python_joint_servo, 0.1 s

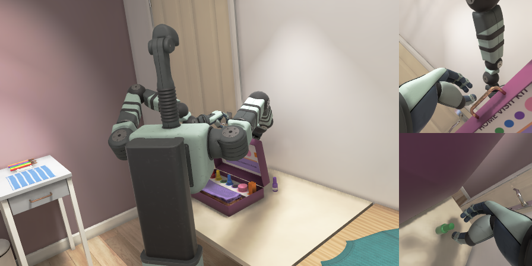R joints 111 13 6 66 -29 -28 -55, 616 -158 109, 0 0 -100, 48 88 0, 34, tips 13 16 104, 20 63 105, 5 63 105, -8 34 55. L joints 120 14 76 129 44 62 -21, 454 -108 338, 58 -42 -70, -57 40 -71, 14, tips 13 -26 104, 20 -53 105, 5 -53 105, -9 -34 56. Torso joints 756. Base. Camera -1027 -455 798, 91 30 -30, 27 -96 -11
right.servo_j([1.933, 0.220, 0.096, 1.160, -0.505, -0.495, -0.956])
right.gripper.move(0.034)
right.move_thumb(0.013, 0.016, 0.104)
right.move_index(0.020, 0.063, 0.105)
right.move_middle(0.005, 0.063, 0.105)
right.move_ring(-0.008, 0.034, 0.055)
left.servo_j([2.098, 0.249, 1.329, 2.247, 0.767, 1.074, -0.374])
left.gripper.move(0.014)
left.move_thumb(0.013, -0.026, 0.104)
left.move_index(0.020, -0.053, 0.105)
left.move_middle(0.005, -0.053, 0.105)
left.move_ring(-0.009, -0.034, 0.056)
torso.move(0.756)
base.move(0.000, 0.000, 0.000)

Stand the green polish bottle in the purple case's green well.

right.servo_j([1.912, 0.221, 0.100, 1.134, -0.517, -0.512, -0.968])
right.gripper.move(0.032)
right.move_thumb(0.013, 0.018, 0.104)
right.move_index(0.020, 0.061, 0.105)
right.move_middle(0.005, 0.061, 0.105)
left.servo_j([2.099, 0.249, 1.329, 2.246, 0.766, 1.074, -0.374])
left.move_index(0.020, -0.052, 0.106)
left.move_middle(0.005, -0.052, 0.105)
